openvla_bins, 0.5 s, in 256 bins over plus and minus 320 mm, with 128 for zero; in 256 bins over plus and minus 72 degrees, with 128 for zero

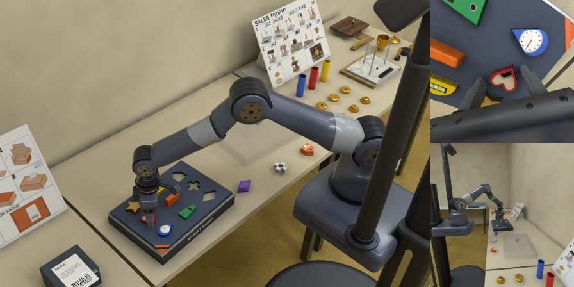R -195 218 1529, -2 76 65, 7 65 -76, 63. Base. Camera 1232, 2 -76 -65

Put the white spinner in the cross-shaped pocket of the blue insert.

133 117 123 128 130 130 149 128 128 128
